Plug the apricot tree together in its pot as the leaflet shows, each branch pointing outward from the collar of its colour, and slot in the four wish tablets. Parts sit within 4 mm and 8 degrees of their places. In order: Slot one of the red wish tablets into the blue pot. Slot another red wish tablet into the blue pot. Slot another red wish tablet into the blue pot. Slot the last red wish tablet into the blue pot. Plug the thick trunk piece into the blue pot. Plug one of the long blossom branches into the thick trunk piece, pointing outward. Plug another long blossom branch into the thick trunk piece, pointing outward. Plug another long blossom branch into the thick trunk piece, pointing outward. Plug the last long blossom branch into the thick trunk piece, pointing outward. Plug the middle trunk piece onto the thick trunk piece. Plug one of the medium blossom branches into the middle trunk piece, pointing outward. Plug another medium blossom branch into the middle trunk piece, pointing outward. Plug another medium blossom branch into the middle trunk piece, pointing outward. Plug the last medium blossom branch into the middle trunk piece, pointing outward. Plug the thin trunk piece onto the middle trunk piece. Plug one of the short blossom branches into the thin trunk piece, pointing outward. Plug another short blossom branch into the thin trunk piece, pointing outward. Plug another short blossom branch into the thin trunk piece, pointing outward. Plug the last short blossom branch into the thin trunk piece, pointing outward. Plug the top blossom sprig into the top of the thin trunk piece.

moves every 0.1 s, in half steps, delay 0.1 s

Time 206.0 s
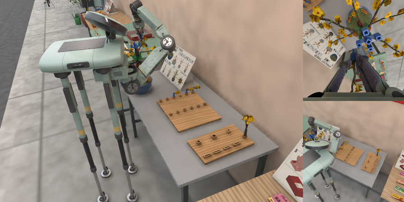C534 R468650695497595532400500493012e521646623

R438508512504450501500
R460514506501470501500
R484510502501488501500
hold
hold
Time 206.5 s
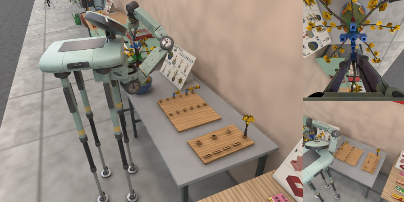C534 R459652696489594532405500468012e520649629

hold
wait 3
R499506501499498501500
R500510503
R500512503
R500514500
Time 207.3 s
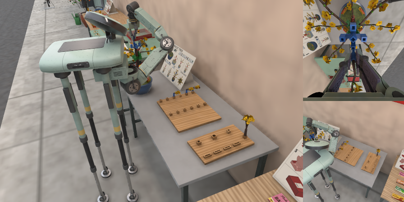C534 R459654697488594531406499467012e521650629

R500518500
R501522499
R501524499
R500522500
R499514501
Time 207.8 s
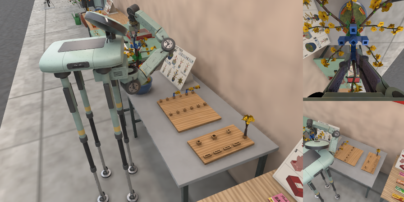C534 R459659697488594532406499467012e523653629

hold
hold
R501504501500500500518
hold
hold
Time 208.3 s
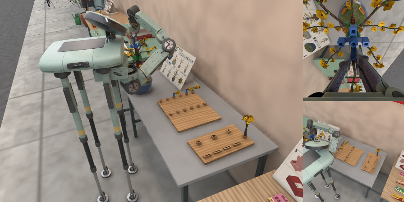C534 R459660697488594532406499467016e523654629

hold
hold
hold
R500494500
R500486500
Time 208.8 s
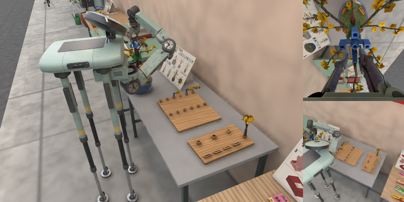C534 R459660697488594532406499467030e523654629

R499474499
R500464500
R508460494500506500500
R523462486497520500500e493478487
R546470473497540500500
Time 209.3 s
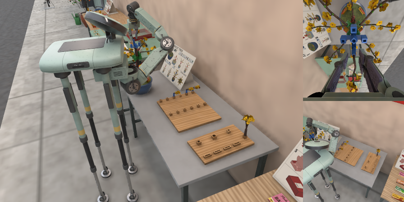C534 R461651696489594532404498473030e520649628

R573484463496562501500
R597504458494580500500
R613528462492588500500
R619546468492590500500
R616554471492586503500
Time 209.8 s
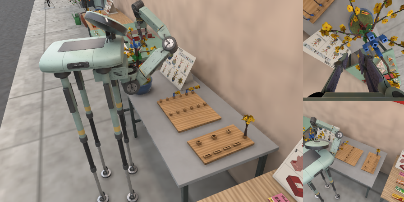C534 R486654686509596527408498539030e526645610

R614558469492586503500
R613562468493586504500
R610568465493586504500
R607574462496586504500
R600578461497582503500
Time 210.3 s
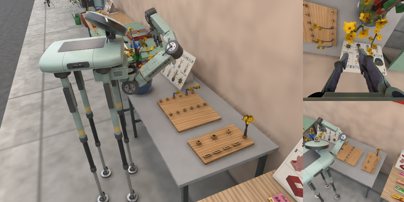C534 R514671678520598509462499592030e531647594

R590582460497580503500
R585588460497578500500
R577596458499576499500
R573602457499574496500
R566606456499572496500
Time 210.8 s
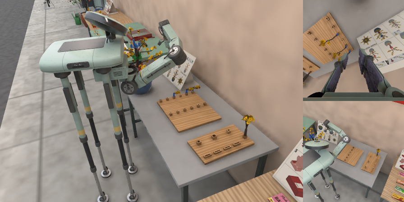C534 R536695667520598493529501596030e534652583

R559610457497570494500
R553610457497568494500
R551612457497568494500
R548614457496566496500
R542610460494560494500
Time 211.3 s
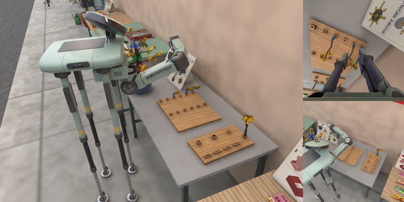C534 R550724656515596478579501561030e538660579

R535602464496552496500
R525584474499540496500
R514558483499522496500
R506532494500508497500
hold
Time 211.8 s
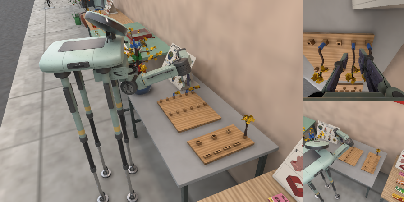C534 R555743650510595471594500535030e541668579

hold
R500498500500500500500
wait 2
R500510500
R500524500
R500542500
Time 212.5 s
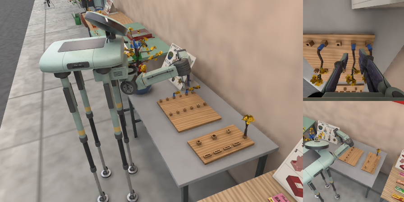C534 R555744650510595471594500534030e541669579

R500552500499500499500
R500546500
R499532501
R500514500
R500504500
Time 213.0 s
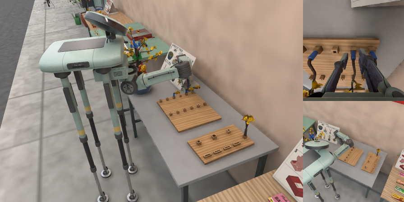C534 R555754650511595471594500534030e543674581

hold
R500500500500500500470
hold
hold
hold
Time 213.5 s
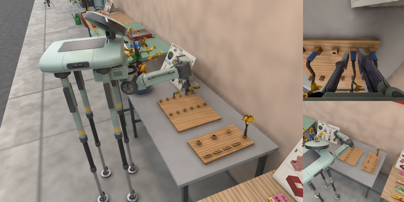C534 R555755650511595471594500534018e543674581

hold
hold
hold
hold
hold
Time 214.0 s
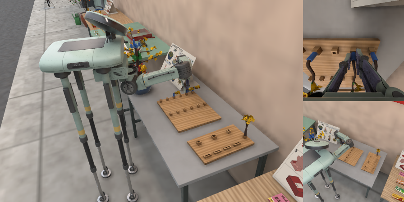C534 R555755650511595471594500534012e542674581

hold
R500490500
R500478500
R500466500
R500458497501498501500
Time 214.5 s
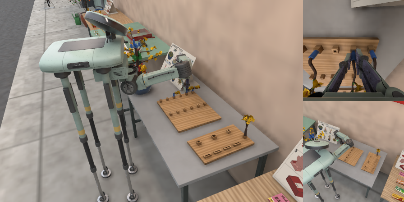C534 R555751650511595471594500535012e542672580

R503444494501492501500
R507428490499482501500
R511406486497466503500
R514390480499454504500
R515376476499446504500e474454458
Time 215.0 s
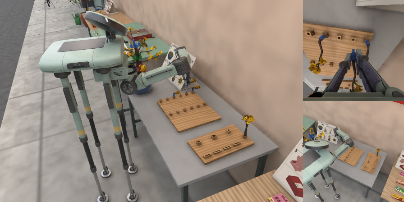C534 R558730647516595474584501555012e538662574

R515378476496446501500
R515378476496446501500
R515376476496444501500
R512376473497442500500
R512378473497442500500
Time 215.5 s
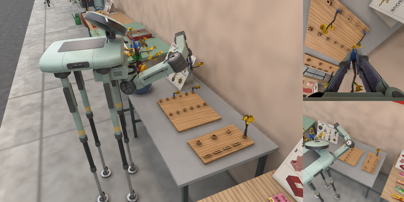C534 R561698641526595483547503588012e530652563

R512378473499442499500
R512380473499442499500
R511376469500440497500
R508382469500442497500
R507390470501446496500
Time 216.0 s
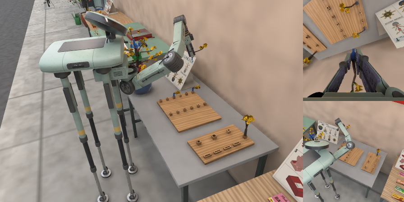C534 R564667633532595498497503600012e524647555

R505402474501450496500
R504432482500464497500
R504460490499478499500
R504482496
R501494499500498500500
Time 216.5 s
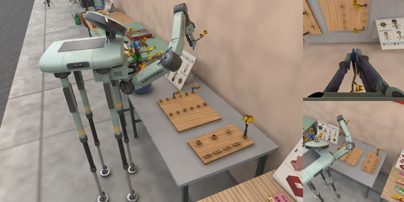C534 R565651629533594508469503595012e522645554

hold
hold
hold
B497502500
B493507500
B487512500
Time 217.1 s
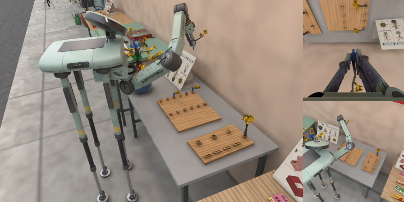C534 R564651629533594508469503595012e521645554

R499498501 B482518500
B476523500
B472527500
B468531500
B464535500
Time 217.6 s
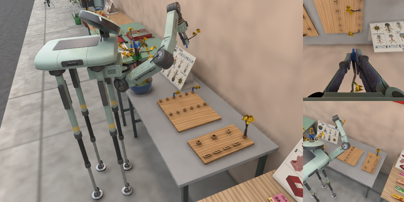C534 R551651641533594508469503595012e508645566

B461538500
B459540500
B456543500
B454545500
B453546500
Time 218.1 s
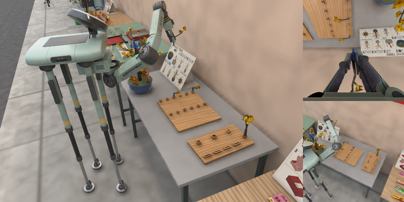C534 R527651661533594508469503595012e485645585

B454545500
B453546499
B454545499
B456542500
B459540500
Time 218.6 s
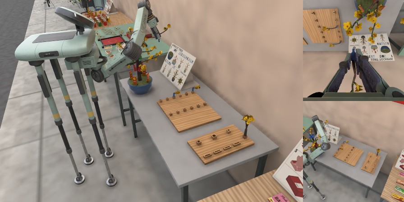C534 R502650682533594508469503595012e460645607

B462537500
B465535500
B468531500
B473527500
B478521500
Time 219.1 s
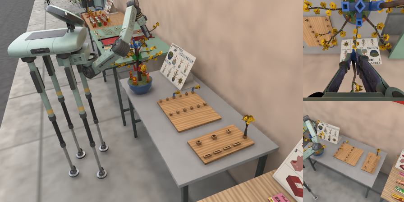C534 R484650698533594508469503595012e441645623

B482517500
B487512500
B493507500
hold
hold
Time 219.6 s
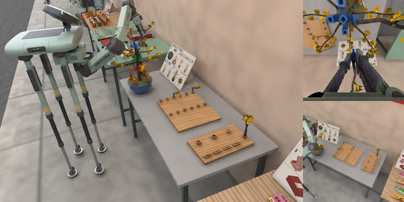C534 R478651703533594508469503595012e435645628

hold
hold
hold
hold
R493498493
R486496483
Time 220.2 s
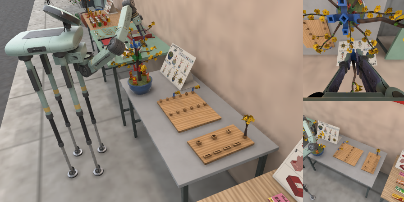C534 R478650703533594508469503595012e435645628

R471494466
R461494457
R463500458
R470506465
R484514479
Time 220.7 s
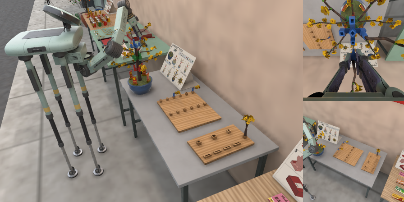C534 R470650694534594508469503595012e431647618

R493518490
R497514497
hold
hold
hold
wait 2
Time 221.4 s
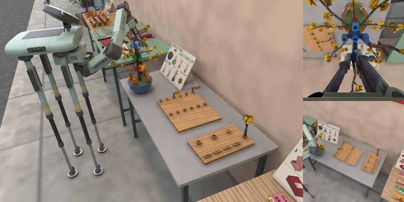C534 R468653692533594508469503595012e431649617

hold
R500500506500498500500
R499500510
R497502509
R499504504
R500508500
R501514499
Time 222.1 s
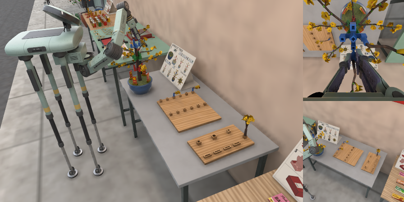C534 R468653694533594508468503595012e432649617

R500520497
R499524499
R500524500
R500520500
R500512500
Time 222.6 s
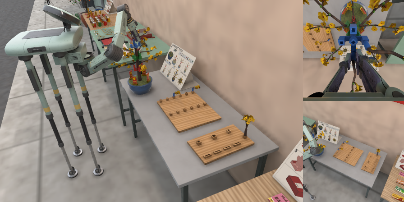C534 R468659694533594508468503595012e432652615

hold
hold
hold
R501504499500500500518
hold
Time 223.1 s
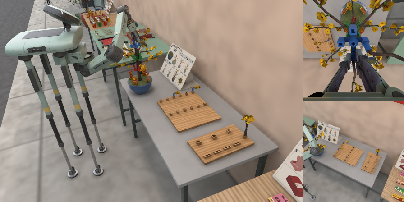C534 R468659693533594508468503595014e432652615

R500502500
hold
hold
hold
R500498500
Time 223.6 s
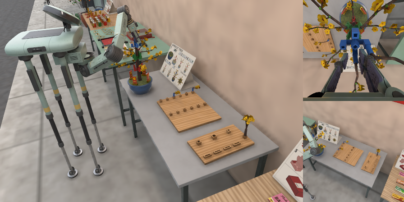C534 R468660693533594508468503595030e432652615

R500490500
R500480500
R500468500
R503460500
R511454491504506501500
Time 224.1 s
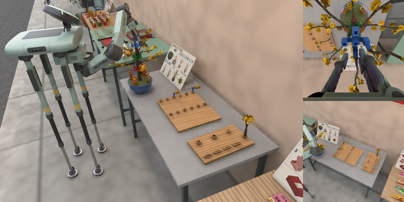C534 R468654693533594508468503595030e432649617

R527452479507514504500
R553464460511526508500
R577482450511534511500
R600510444509542514500
R607532445506544514500
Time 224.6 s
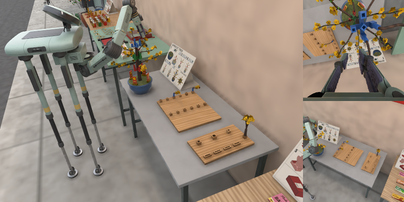C534 R484647683527596509492493599030e431647619

R607554445504546516500
R603566447504546516500
R596582445504548518500
R582590448504546521500
R570604446506546523500
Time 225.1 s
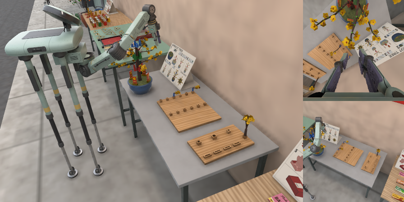C534 R508664670513599505533491594030e439653623

R559610446507542521500
R548614446507540521500
R540616447509538520500e514548486
R533618452510538518500e513548481
R531622449510538518500e504548479
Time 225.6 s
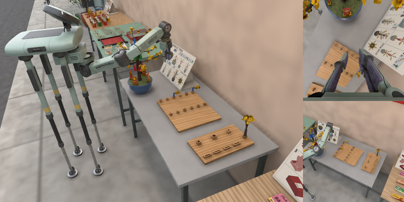C534 R520694656496599511566494575030e444667621

R526620450513538518500e507550482
R526620447514538517500
R525622449514540514500
R522620455514538511500
R519612460513534510500
